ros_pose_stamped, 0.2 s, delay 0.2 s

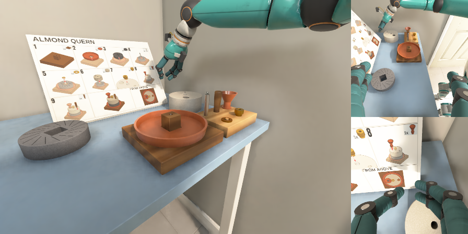R 739 -335 933, 61 8 -79, 13 -99 0, 18, tips 0 -18 146, 12 17 147, -12 17 147. L 454 142 1131, 7 -83 -56, -100 -8 0, 126, tips 0 75 145, 12 -74 147, -12 -74 147. Base. Head -31 22. Camera 182 -48 1003, 80 -48 -37, -51 -86 0
right_pose: {position: {x: 0.7385, y: -0.3350, z: 0.9331}, orientation: {x: -0.943, y: -0.062, z: -0.326, w: 0.020}}
right_gripper: {position: 0.0176}
right_thumb: {thumb_x: 0.0000, thumb_y: -0.0177, thumb_z: 0.1459}
right_index: {index_x: 0.0115, index_y: 0.0171, index_z: 0.1469}
right_middle: {middle_x: -0.0115, middle_y: 0.0167, middle_z: 0.1468}
left_pose: {position: {x: 0.4543, y: 0.1424, z: 1.1314}, orientation: {x: 0.649, y: -0.599, z: 0.346, w: 0.318}}
left_gripper: {position: 0.1261}
left_thumb: {thumb_x: 0.0000, thumb_y: 0.0751, thumb_z: 0.1454}
left_index: {index_x: 0.0115, index_y: -0.0741, index_z: 0.1465}
left_middle: {middle_x: -0.0115, middle_y: -0.0741, middle_z: 0.1465}
base: {forward: 0.0000, left: 0.0000, turn_left: 0.000}
head: {pan: -0.540, tilt: 0.382}

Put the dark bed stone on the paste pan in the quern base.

right_pose: {position: {x: 0.7389, y: -0.3349, z: 0.9330}, orientation: {x: -0.943, y: -0.062, z: -0.326, w: 0.020}}
right_gripper: {position: 0.1261}
right_thumb: {thumb_x: 0.0000, thumb_y: -0.0886, thumb_z: 0.1365}
right_index: {index_x: 0.0115, index_y: 0.0847, index_z: 0.1406}
right_middle: {middle_x: -0.0115, middle_y: 0.0844, middle_z: 0.1405}
left_pose: {position: {x: 0.4544, y: 0.1426, z: 1.1313}, orientation: {x: 0.649, y: -0.599, z: 0.346, w: 0.318}}
